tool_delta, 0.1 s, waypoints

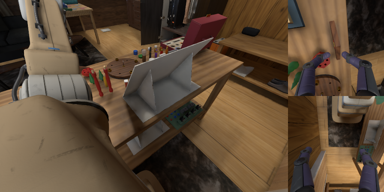R 372 231 -41, 0 100 0, -57 0 82, 126, tips 0 -74 146, 0 74 147. L -432 337 643, -12 98 15, -48 -19 86, 30, tips 0 24 146, 0 -23 146. Base. Head 55 45. Camera 443, 0 71 70, 100 0 0

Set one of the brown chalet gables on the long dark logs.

R499500500i500500500 L510512513502500488501t500501500i500500500 B500500500 E496500
